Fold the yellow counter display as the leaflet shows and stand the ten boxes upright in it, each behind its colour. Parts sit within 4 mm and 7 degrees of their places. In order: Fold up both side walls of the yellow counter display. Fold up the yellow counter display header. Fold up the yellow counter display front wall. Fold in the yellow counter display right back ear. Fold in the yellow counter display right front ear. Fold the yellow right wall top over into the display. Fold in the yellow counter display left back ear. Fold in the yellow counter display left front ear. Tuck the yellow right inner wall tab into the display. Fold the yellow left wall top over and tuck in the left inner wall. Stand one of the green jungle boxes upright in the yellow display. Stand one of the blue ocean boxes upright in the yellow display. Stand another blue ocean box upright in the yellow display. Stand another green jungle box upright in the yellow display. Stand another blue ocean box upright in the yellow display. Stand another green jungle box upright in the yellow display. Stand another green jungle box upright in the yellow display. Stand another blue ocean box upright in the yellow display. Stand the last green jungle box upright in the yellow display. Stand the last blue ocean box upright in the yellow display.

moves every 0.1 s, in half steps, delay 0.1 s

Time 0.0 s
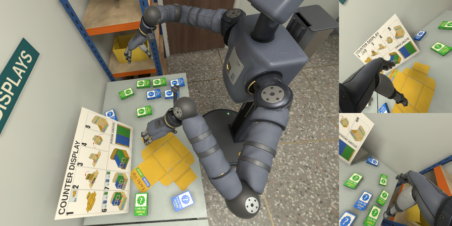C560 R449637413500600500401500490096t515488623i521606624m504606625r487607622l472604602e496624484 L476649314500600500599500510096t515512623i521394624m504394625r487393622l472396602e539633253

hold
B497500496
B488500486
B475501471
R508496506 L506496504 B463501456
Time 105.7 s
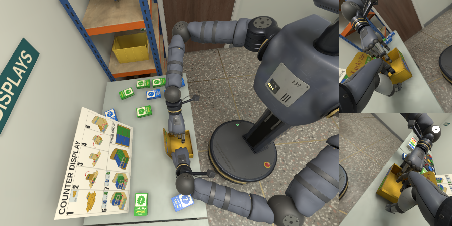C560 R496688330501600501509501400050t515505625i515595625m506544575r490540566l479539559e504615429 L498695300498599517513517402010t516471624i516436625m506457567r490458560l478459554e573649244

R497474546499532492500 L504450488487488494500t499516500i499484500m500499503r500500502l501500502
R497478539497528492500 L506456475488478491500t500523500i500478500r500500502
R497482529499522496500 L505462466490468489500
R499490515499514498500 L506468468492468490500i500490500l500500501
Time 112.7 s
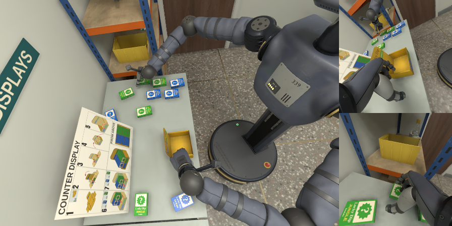C560 R429690428450586499497500600048t515504625i515590625m506544575r490540566l479539559e514621445 L500678291507600503540500408048t515497624i515410625m506457574r490460566l479461559e575639236

R502532523t500507500i500492500m500500497r500500497l500500498
R501538508t500499500i500499500m500500499r501500500l500500501
R501536502t500504500i500495500m500500499r500500499l500500499
R500522500t500498500i500503500m500500502r500500502l500500501
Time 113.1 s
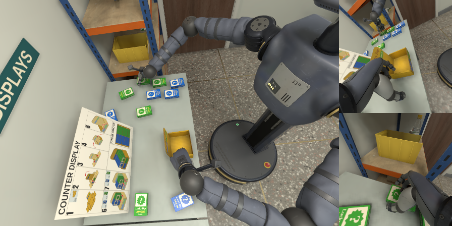C560 R429696432450587498497500600042t515507625i515585626m506544573r490540565l479539559e516622447 L500678291507600503540500408048t515497624i515410625m506457574r490460566l479461559e575639236

hold
Rr500500501
Rt500503500i500496500
Rt500510500i500489500
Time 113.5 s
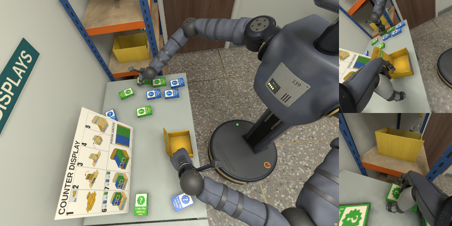C560 R429698432450587498497500600044t515507625i515587626m506544575r490540566l479539559e515624446 L500678291507600503540500408048t515497624i515410625m506457574r490460566l479461559e575639236

Ri500489500
Rt500509500i500488500
Rt500500499i500498500m500500499
Rt501505499i501494499m500500497r500500498l500500498
R501498497t501507499i501493499r500500497l501500497
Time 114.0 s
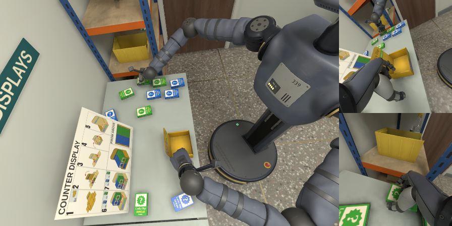C560 R429698432450587498497500600036t515511625i515579626m506544574r490540566l479539559e515624446 L500678291507600503540500408048t515497624i515410625m506457574r490460566l479461559e575639236

R502482489500494500500t501511500i501491499m500500497
R505466473500488500500t500510499m500500497r500500497l501501497
R509462448500478500500i501491499m500500497r500500497e504478511
R514468427500468500500m500500497l500500498
